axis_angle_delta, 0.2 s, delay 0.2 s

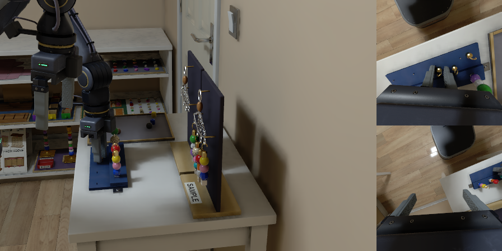R 377 -312 268, -11 2 -99, 30 95 -2, 110. L 443 -5 23, 0 0 -100, 42 91 0, 21. Base. Camera 486 -1196 594, 15 91 -38, 99 -16 0

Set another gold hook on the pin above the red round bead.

right position: 0.0 0.0 0.0
left position: 0.0 0.0 -0.1; gripper: 0.0
base: 0.0 0.0 0.0
